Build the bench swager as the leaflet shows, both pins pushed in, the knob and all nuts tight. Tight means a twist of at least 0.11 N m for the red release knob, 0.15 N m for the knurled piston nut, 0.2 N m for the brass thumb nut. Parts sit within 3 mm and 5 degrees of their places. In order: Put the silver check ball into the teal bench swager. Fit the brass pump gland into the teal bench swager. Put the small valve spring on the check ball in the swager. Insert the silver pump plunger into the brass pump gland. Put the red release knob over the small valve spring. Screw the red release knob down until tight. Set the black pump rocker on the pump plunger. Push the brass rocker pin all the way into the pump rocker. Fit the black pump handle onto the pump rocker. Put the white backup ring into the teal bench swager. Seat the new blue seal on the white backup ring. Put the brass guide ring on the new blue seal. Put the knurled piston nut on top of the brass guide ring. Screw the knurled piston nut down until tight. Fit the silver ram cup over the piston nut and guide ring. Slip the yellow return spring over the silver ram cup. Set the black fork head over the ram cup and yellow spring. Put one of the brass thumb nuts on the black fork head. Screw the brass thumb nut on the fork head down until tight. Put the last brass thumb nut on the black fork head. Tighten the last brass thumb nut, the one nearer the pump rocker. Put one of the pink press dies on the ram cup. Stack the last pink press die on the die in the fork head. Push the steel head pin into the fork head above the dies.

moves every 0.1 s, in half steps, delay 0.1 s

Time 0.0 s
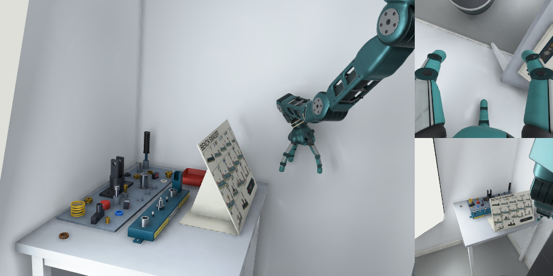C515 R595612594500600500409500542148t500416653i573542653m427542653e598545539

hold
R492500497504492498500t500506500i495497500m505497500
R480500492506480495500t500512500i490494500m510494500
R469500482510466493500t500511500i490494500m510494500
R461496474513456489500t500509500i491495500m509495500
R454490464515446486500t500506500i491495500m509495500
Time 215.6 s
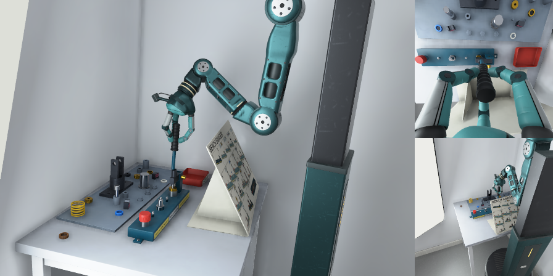C515 R479584558489599509570501571019t500482651i515509651m485509652e550560545

R490480501499500488500t498523487i483489490m523476481
R488476501499500484500t498523487i483489490m524475480
Rt498523487i483489490m523475480
R498494500t498523487i483489490m523476481
Rt498523487i483489490m523476481
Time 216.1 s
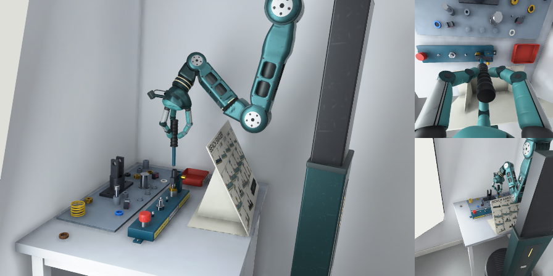C515 R477580558497600509570496571019t500482651i515509651m485509652e543559548

Rt498523487i483489490m523475480
Rt498523487i483489490m523475480
Rt498523487i483489490m523475480
R498506500498500494500t498523487i483489490m523476481
R498514498497500486500t498523487i483489490m523476481
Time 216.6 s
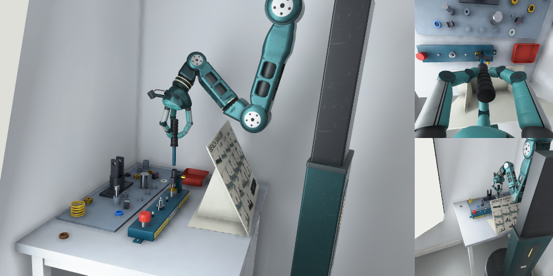C515 R477580558497600509570496571019t500482651i515509651m485509652e543559548

R498516498499500488500t498523487i483489490m523475480
R500514498500500494500t498523487i483489490m524475480
R498508498t498523487i483489490m523475480
R496504500t498523487i483489490m523476481
R492500501t498523487i483489490m523476481
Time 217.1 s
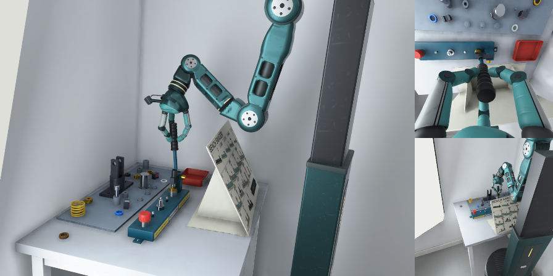C515 R477583558505600507569492571019t500482651i515509651m485509652e540559548

R492500501t498523487i483489490m523475480
R492500501t498523487i483489490m524475480
R494502500t498523487i483489490m523475480
R502502500500500504500t498523487i483489490m523476481
R510502499501500508500t498523487i483489490m523476481
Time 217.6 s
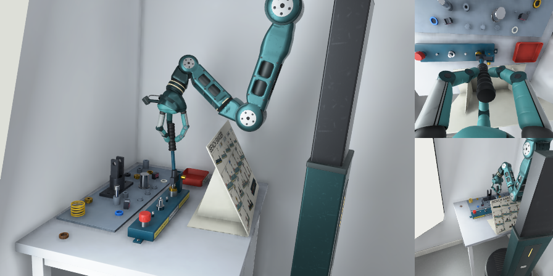C515 R475584558504600507569492571019t500482651i515509651m485509652e539559548

R518504499501500510500t498523487i483489490m523476481
R520506497503500510500t498523487i483489490m523476481
R516504499503500508500t498523487i483489490m523476481
R508504499t498523487i483489490m524475480
Rt498523487i483489490m524475479
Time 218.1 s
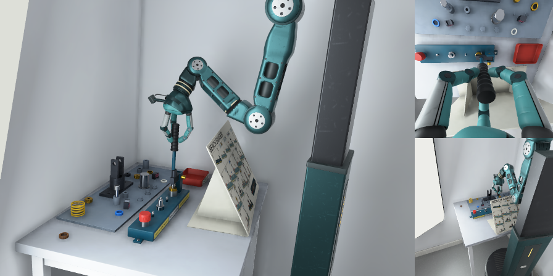C515 R478584557496600509570496572019t500482651i515509651m485509652e546560546

Rt498523487i483489490m523475480
Rt498523487i483489490m523476481
R500504502t498523487i483489490m523476481
Rt498523487i483489490m523475480
Rt498523487i483489490m523475480
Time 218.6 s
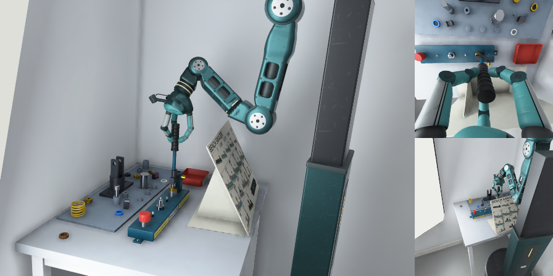C515 R478584557496600509570497571019t500482651i515509651m485509652e547560546

R498504500t498523487i483489490m523475480
R498504498t498523488i483489490m523476481
R502504496t498523488i483489490m523476481
R504504498t498523487i483489490m523476481
R506506500t498523487i483489490m524475480
R504504504t498523487i483489490m524475480
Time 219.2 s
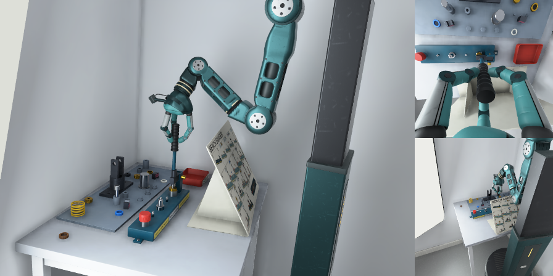C515 R478584557496600509570497572019t500482651i515509651m485509652e547560546

R504504506t498523487i483489490m524475480
R500504506t498523487i483489490m524475480
R498504502t498523487i483489490m524475480
Rt498523487i483489490m523475480
R500506498t498523487i483489490m523475480
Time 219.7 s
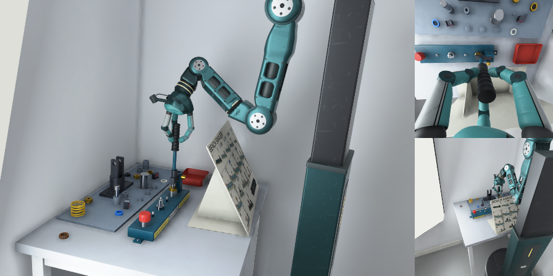C515 R479584558496600509570497571019t500482651i515509651m485509652e547560546

Rt498523487i483489490m523475480
Rt498523487i483489490m523475480
Rt498523487i483489490m523475480
Rt498523487i483489490m523475480
Rt498523487i483489490m523475480
R500500500t498523487i483489490m523475480
R500492500t498523487i483489490m523475480
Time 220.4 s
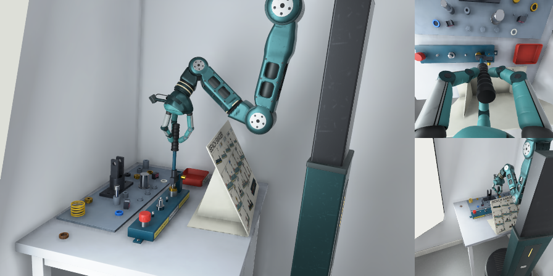C515 R479584557496600509570497571019t500482651i515509651m485509652e547560546

R496484500500500494500t498523487i483489490m524475479
R490476503497500486500t498523487i483489490m524475479
R490478503497500484500t498523487i483489490m524475480
Rt498523487i483489490m524475480
Rt498523487i483489490m524475480
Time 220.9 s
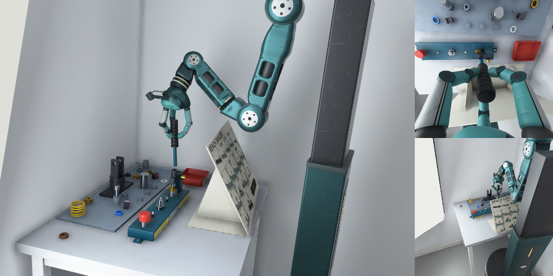C515 R477580558503600507569492572019t500482651i515509651m485509652e539559549

Rt498523487i483489490m524475479
Rt498523487i483489490m524475479
Rt498523487i483489490m524475479
R498502500t498523487i483489490m524475479
R496512500t498523487i483489490m524475479
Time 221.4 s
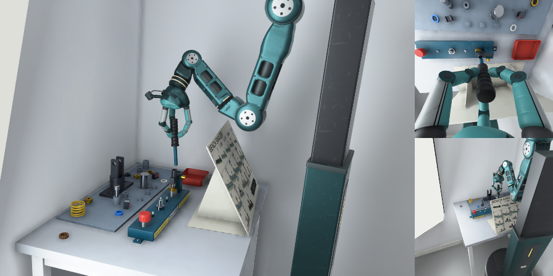C515 R478580558504600507569492572019t500482651i515509651m485509652e539559549

R496522500500500498500t498523487i483489490m524475479
R498520500t498523487i483489490m524475479
R498514500t498523487i483489490m524475479
R498506500t498523487i483489490m524475479
R496504500t498523487i483489490m524475479
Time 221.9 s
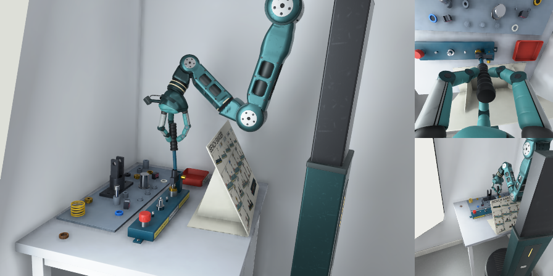C515 R477584558505600507569491572019t500482651i515509651m485509652e540559548

R496502500t498523487i483489490m524475479
R496500500t498523487i483489490m524475479
R500500500500500502500t498523487i483489490m524475479
R506500500500500506500t498523488i483489490m524475480
R510502497501500508500t498523487i483489490m524475480
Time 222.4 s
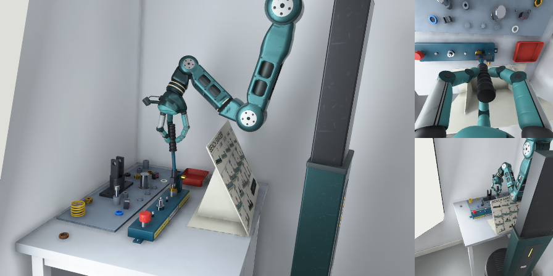C515 R476584558505600507569492572019t500482651i515509651m485509652e540559548

R512502497503500510500t498523487i483489490m524475479
R512502499503500510500t498523487i483489490m524475479
R512502499501500508500t498523487i483489490m524475479
Rt498523487i483489490m524475479
Rt498523487i483489490m524475479
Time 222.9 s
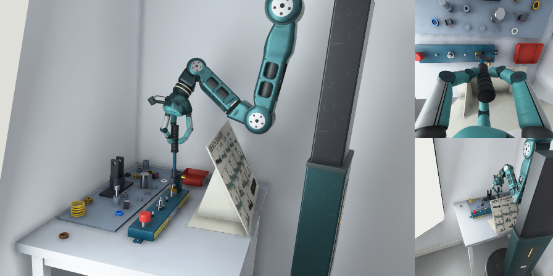C515 R478585557497600508570496572019t500482651i515509651m485509652e546560546

Rt498523487i483489490m524475479
Rt498523487i483489490m524475479
R500500500t498523487i483489490m524475479
R502508500t498523487i483489490m524475479
R504516500500500502500t498523487i483489490m524475479
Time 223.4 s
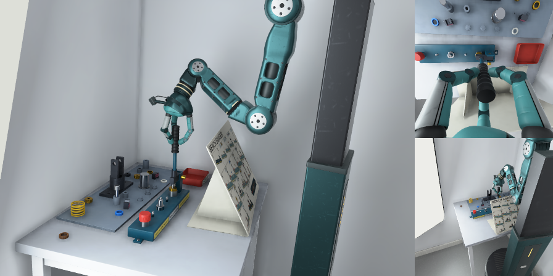C515 R479585557497600508570497572019t500482651i515509651m485509652e547560546

R504522500t498523487i483489490m524475479
R502518500502502502500t498523487i483489490m524475479
R502510500t498523487i483489490m524475479
R502502498500500502500t498523487i483489490m524475479
R500500500t498523487i483489490m524475479
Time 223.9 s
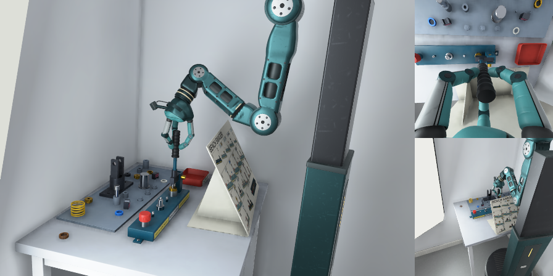C515 R479589557495599509570497571019t500482651i515509651m485509652e550560545

Rt498523487i483489490m524475479
Rt499516492i488492494m519482487
Rt500505498i496498498m505494497
Rt500499500i501500500m499500500
Rt500499500i501501500
Rt500499500i501501500m499501500
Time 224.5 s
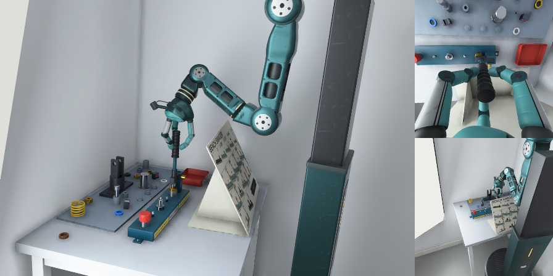C515 R479589557495599509570497571023t500480652i517510652m483510653e551560545

Rt500498500i502501500m499501500
Rt500494500i505503500m493504500
Rt500492500i506503500m492504499
Rt500495501i505503501m494503500
hold
R500496500
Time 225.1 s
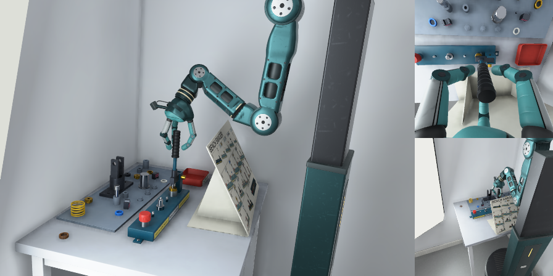C515 R479589557495599509570497571039t500472652i523513652m476514652e551560545

R500482500i501501500
R500462500
R500444500
R500434500
R498434500
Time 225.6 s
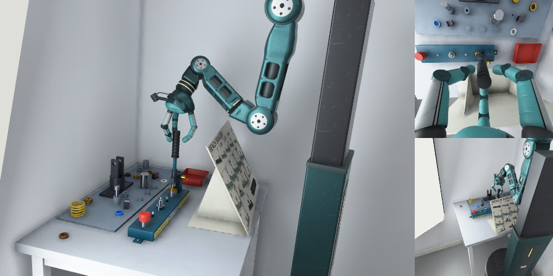C515 R479581557495599509570498571040t500472653i524514652m475514653e547560546

R500444500
R500468500
hold
hold
hold
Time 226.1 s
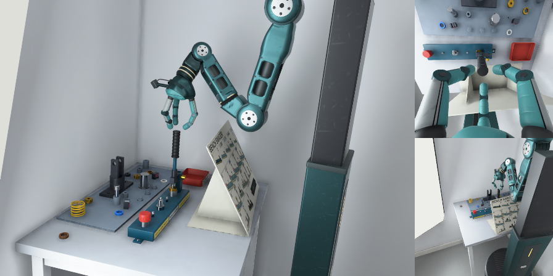C515 R479571557495599509570497571040t500472653i524514652m475514653e540559549

Rt500499500i501501500m499500500
Rt500489503i510506503m491505503
Rt500472505i526515505m474515505
Rt500455502i538522502m460523502
Rt500459498i539522497m461523497
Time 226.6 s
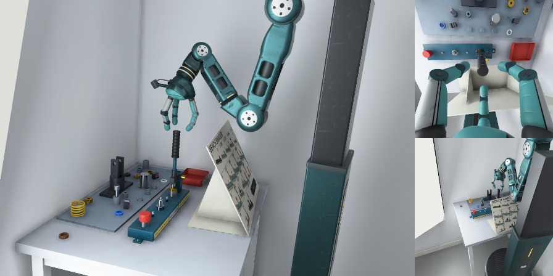C515 R479572557495599509570497571077t500453657i540523657m460523657e540559549

Rt500471495
Rt500486496
hold
hold
R499510510498502498500t500505500i498499500m502499500
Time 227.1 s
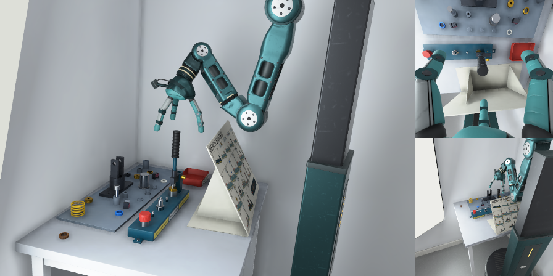C515 R479572557495599509570497571148t500416653i572542653m428542653e540559549

R495518520498504498500t500515500i493496500m507496500
R494524527498504498500t500512500i490494500m509495500
R494524527498504498500t500509499i491495499m508495499
R494526525496506498500t500505499i491495499m508495499
R494526523496506498500t500504499i491495499m509495499
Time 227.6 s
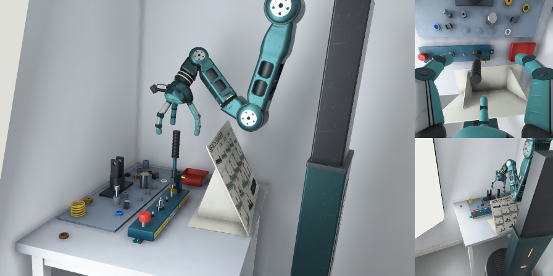C515 R478577563497600507572498569125t500430653i561535653m438536653e540559549

R494526523498506498500t500505500i490494500m510494500
R494526523498506498500t500506500i489494500m510494500
R492526523498506500500t500507500i489494500m511494500
R492526523498506500500t500508500i489494500m510494500
R492526523498506500500t500508500i489494498m510494500
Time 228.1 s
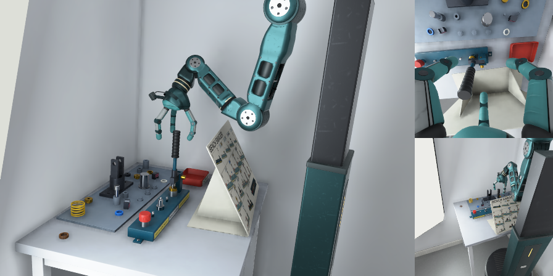C515 R476583568498600504576499565096t500439652i546527652m453527652e541559551

R491526521498506498500t500508500i489494494m510494495
R491528521498506498500t500508500i490494490m510494491
R491528521498506500500t500509500i489494486m510494487
R491528521498506500500t500512495i490494490m511494488
R491528521498506500500t500512491i492496494m510494492
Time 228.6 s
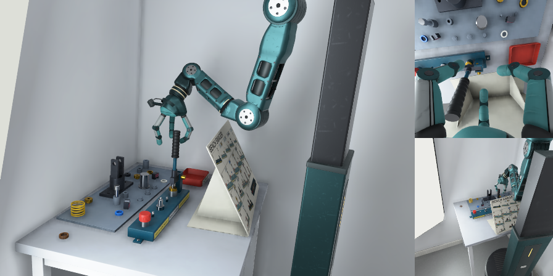C515 R474591574500600501580499561061t500452652i529517640m469518642e540559552

R493528521500506500500t500511488i498499499m503498497
R493526521500506500500t500512488i498499499m503498499
R491526521498504500500t500510493
R491526521498504500500t500506499i498499499m502499499
R491528521498506502500t500500504i491495496m508495496
